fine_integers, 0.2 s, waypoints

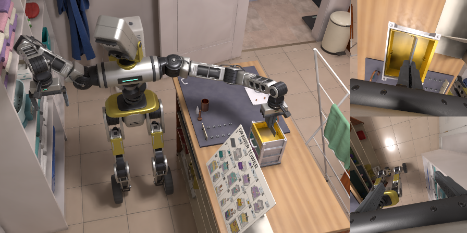R 322 -336 458, 0 0 -100, 0 -100 0, 110. L 417 613 225, 7 -1 -100, 1 -100 1, 2. Base. Camera 1497 -53 1547, -67 13 -73, 20 98 -1
32245,-33572,45755,-31416,-19,-9,11000,41730,61329,22470,31288,220,1128,231,0,0,0

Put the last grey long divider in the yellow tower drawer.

32279,-33569,45742,-31416,-17,-3,11000,41729,61321,21470,31364,171,1136,0,49,4,1
